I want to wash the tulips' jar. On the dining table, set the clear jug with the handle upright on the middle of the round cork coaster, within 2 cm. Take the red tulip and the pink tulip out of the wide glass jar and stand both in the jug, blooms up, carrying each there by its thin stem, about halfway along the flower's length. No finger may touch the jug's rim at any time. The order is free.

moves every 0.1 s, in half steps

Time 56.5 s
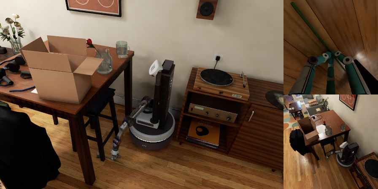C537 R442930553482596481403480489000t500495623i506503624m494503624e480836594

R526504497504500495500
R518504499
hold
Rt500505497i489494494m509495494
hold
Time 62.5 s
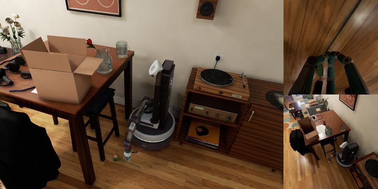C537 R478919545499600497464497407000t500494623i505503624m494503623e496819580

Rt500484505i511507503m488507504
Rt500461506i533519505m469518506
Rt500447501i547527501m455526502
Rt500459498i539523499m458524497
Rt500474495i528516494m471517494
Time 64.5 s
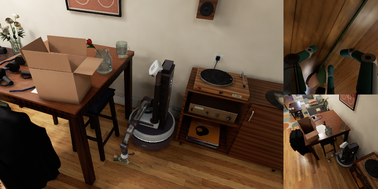C537 R470929547500600500462500407051t500460620i524514612m475515612e493835585

Rt500511492i491495499m509495499
Rt500512492i495497500m510495500
Rt500510494i495497499m505497499
Rt500507497i496497500m504498499
Rt500505499
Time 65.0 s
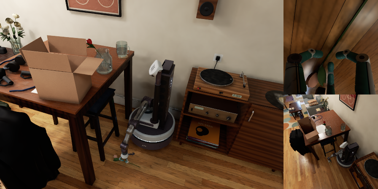C537 R471929547500600500462500407028t500475611i516509611m484509611e493835585

Rt500505500
Rt500507500
hold
R501500502t500500499i499499500
R503504501t500502498i494497497m506497497
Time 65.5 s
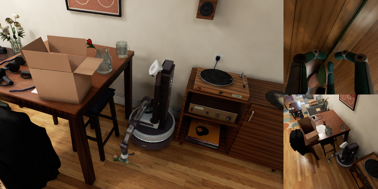C537 R471929547500600500462500407022t500481611i514508611m485509611e493835585

R504510500t500499500i499500499m501500500
R506514499t500504499i496498497m504498498
R506514499t500502501i503502501m498501501
R506512499
R506510499t500500501m498501502
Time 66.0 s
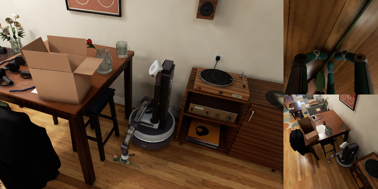C537 R472933546500600500462500407018t500484611i514508610m487508610e494840586

R504506500
hold
hold
Rt500502500i499500500m501499500
Rt500505500i496498500m505497500
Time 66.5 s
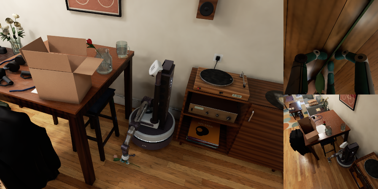C537 R472934546500600500462500407018t500484611i514508611m486508611e495842586

Rt500505500
Rt500504500i496498500m505497499
Rt500504500i496498500m505497499
Rt500504500i496498500m505497500
Rt500499500i496498500
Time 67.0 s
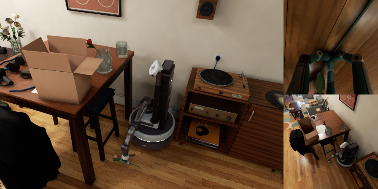C537 R472934546500600500462500407006t500490612i509505611m492504612e495842586

Ri496498500m505497499
Ri496497500m505497499
Ri496497500
Rt500502499i499499499m502499498
Rt500504497i496498496m505497495
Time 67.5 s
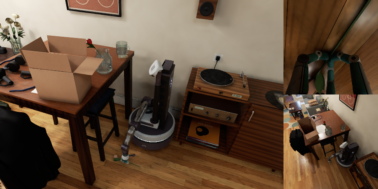C537 R472934546500600500462500407003t500488611i506503612m495503612e495842586

Rt500505497
Ri496497496m506497495
hold
hold
R500496500
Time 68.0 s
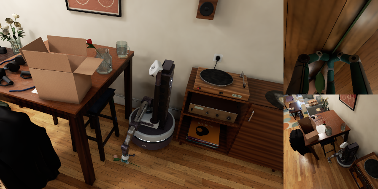C537 R472934546500600500462500407001t500489611i505503610m495503611e495842586

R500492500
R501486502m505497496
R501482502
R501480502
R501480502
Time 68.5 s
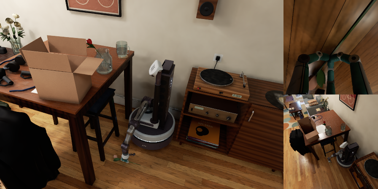C537 R472930546500600500462500407001t500489611i505503610m495503611e494836584

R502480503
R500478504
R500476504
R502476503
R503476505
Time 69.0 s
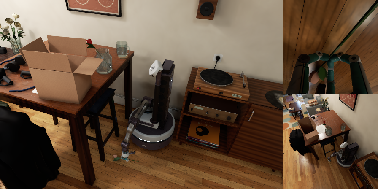C537 R473924547500600500462500407001t500489610i505503610m495503611e493827583

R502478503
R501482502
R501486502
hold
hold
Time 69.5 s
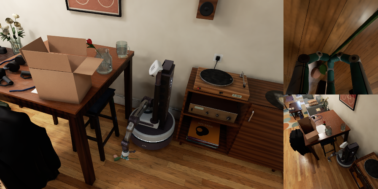C537 R473921548500600500462500407001t500489610i505503610m495503611e493822582

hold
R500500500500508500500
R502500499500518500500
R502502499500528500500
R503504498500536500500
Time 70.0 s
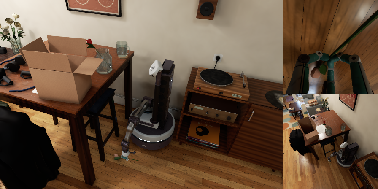C537 R473921547500600500448500414001t500489610i505503610m495503611e493823582

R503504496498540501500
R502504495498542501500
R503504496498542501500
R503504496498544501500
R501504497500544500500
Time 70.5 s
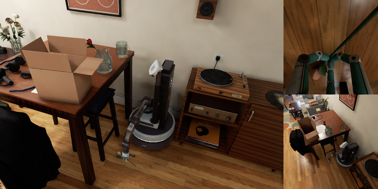C537 R474923546499600499419499441001t500489610i505503610m495503611e494825582

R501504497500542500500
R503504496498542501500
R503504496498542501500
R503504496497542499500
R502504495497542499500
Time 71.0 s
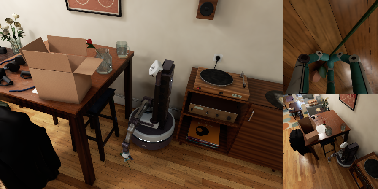C537 R474924545499600498403499476001t500489610i505503610m495503611e494827582

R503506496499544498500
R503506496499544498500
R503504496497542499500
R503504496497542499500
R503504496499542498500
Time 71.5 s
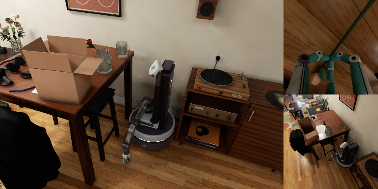C537 R475926544499600498401499516001t500489610i505503610m495503611e495829582

R503504496499542498500
R501504497497542499500
R501504497497540499500
R501504497497532499500
R502502499499522498500
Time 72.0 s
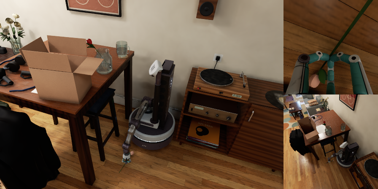C537 R475927543498600497413500548001t500489611i505503610m495503611e496832582

R502500499500512500500
hold
hold
hold
R501498502500492500500
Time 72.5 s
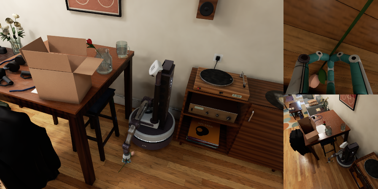C537 R475927543499600497414500551001t500489611i505503610m495503611e496832582

R503498501500482500500
R502496499498470501500
R503496498498462501500
R503496498499458503500
R503496498499456503500
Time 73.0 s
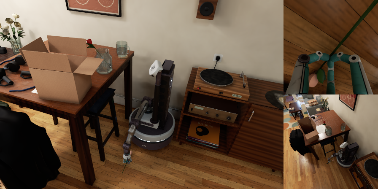C537 R476927542498600496402499522001t500489611i505503610m495503611e496831582

R503496498499456503500
R505496497499456503500
R506496499501456502500
R504496500501456502500
R503496498499454503500
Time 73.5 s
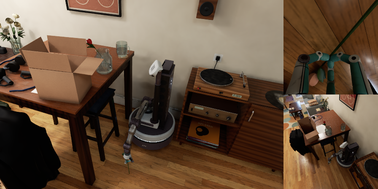C537 R477926541498600495402497481001t500489611i505503610m495503611e497829581

R503496498499456503500
R503496498499456503500
R503496498499456503500
R505496497499456503500
R506494499499456503500
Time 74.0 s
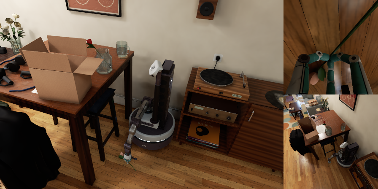C537 R478925541497600494418494443001t500489611i505503610m495503611e497828581

R503488498499456503500
R503482498497458504500
R505476497496464505500
R505472497496470505500
R503472496496472505500
